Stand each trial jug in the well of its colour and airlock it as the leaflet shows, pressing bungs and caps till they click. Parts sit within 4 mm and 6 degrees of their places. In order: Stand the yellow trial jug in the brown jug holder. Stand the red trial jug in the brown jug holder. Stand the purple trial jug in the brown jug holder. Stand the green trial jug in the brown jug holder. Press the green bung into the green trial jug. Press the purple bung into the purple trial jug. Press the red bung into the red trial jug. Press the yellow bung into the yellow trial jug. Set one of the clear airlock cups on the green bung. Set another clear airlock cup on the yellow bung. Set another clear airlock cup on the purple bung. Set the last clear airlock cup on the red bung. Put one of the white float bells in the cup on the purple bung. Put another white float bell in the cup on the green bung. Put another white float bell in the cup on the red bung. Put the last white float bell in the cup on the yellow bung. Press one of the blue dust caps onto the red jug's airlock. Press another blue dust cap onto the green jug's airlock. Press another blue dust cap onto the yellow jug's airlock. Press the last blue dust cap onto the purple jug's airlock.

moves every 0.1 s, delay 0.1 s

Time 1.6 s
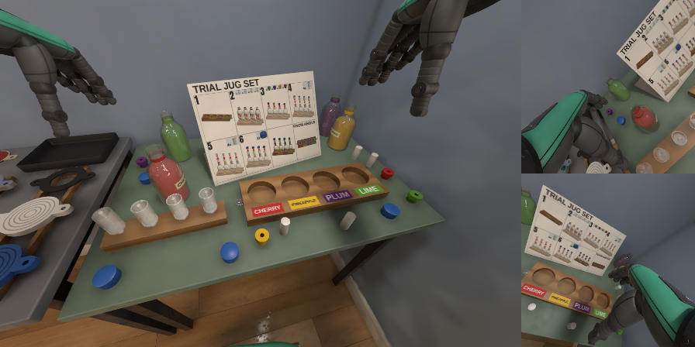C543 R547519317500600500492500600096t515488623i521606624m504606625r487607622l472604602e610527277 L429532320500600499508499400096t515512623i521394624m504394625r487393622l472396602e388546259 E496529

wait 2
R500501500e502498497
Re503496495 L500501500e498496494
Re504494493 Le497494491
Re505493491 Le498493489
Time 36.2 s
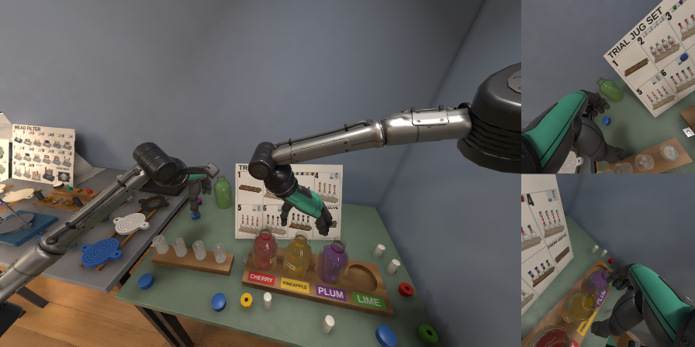C533 R528590331500600500600500498077t515501624i521593625m504593625r487593622l472594607e574512300 L456590350500600501492501400076t515499625i521408625m504407626r487407622l473410609e400574268 E496529

hold
hold
hold
B500501498
B499502491
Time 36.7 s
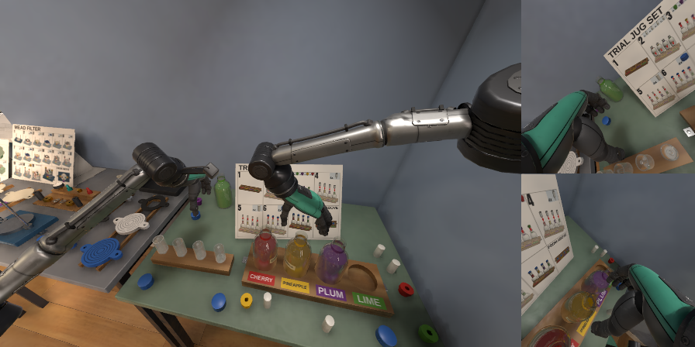C533 R528590331500600500600500498077t515501624i521593625m504593625r487593622l472594607e574512300 L456590350500600501492501400076t515499625i521408625m504407626r487407622l473410609e399574268 E496529

B498505480
B497508468
B496511458
B495513448
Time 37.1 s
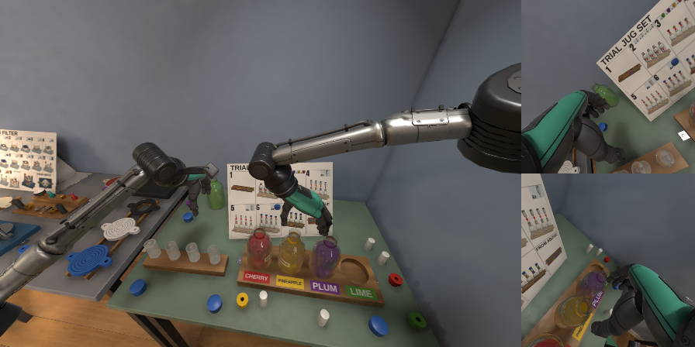C533 R528590331500600500600500498077t515501624i521593625m504593625r487593622l472594607e574512299 L456590350500600501492501400076t515499625i521408625m504407626r487407622l473410609e399574268 E496529

B494516439
B494518432
B493519427
B493520423
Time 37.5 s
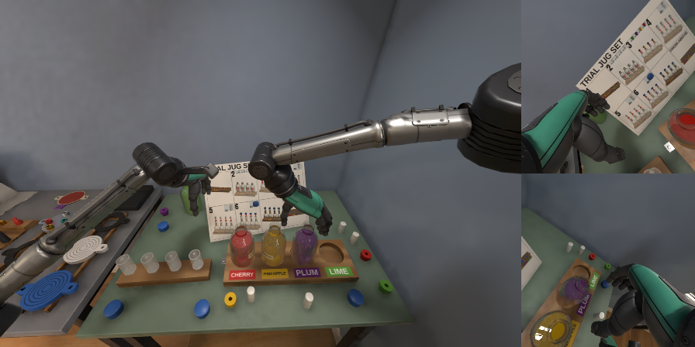C533 R528590331500600500600500498077t515501624i521593625m504593625r487593622l472594607e572512302 L456590350500600501492501400076t515499625i521408625m504407626r487407622l473410609e399574265 E496529

B493521420
B493521419
B493521420
B493520424
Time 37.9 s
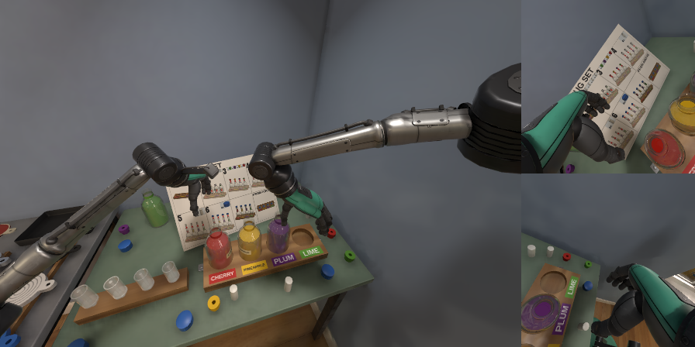C533 R528590331500600500600500498077t515501624i521593625m504593625r487593622l472594607e574512300 L456590350500600501492501400076t515499625i521408625m504407626r487407622l473410609e399574268 E496529

B494519429
B494517435
B494515442
B495512451
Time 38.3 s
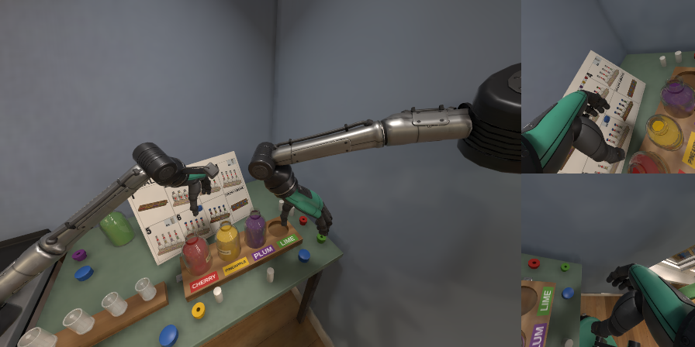C533 R528590331500600500600500498077t515501624i521593625m504593625r487593622l472594607e573512302 L456590350500600501492501400076t515499625i521408625m504407626r487407622l473410609e399574266 E496529

B497510461
B498507472
B498504484
hold
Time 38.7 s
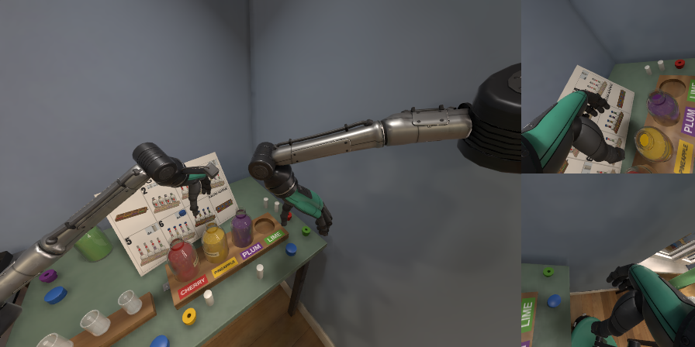C533 R528590331500600500600500498077t515501624i521593625m504593625r487593622l472594607e574512299 L456590350500600501492501400076t515499625i521408625m504407626r487407622l473410609e400574268 E496529

hold
hold
hold
hold
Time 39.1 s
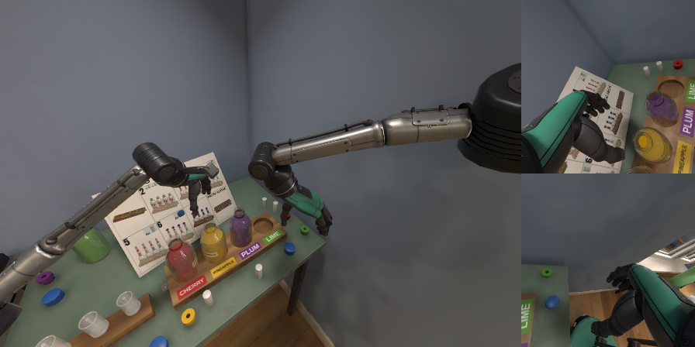C533 R528590331500600500600500498077t515501624i521593625m504593625r487593622l472594607e574512300 L456590350500600501492501400076t515499625i521408625m504407626r487407622l473410609e399574268 E496529

Rm500499500
Rt500498500i499503500m500489498r500496500l500499500
Rt500493500i497508500m500468486r500476494l502486503
Rt500489499i495511499m501459467r502453473l505460496
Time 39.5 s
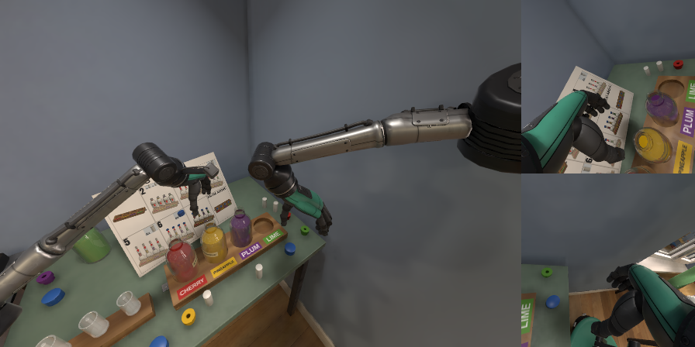C533 R528590331500600500600500498074t515498624i520597625m504577621r487583621l473590608e574512300 L456590350500600501492501400076t515499625i521408625m504407626r487407622l473410609e399574268 E496529

Rt500490499i495509498m502467456r502457455l507447472
Rm502484470r504476457l505464453
hold
Rm500499494r500499492
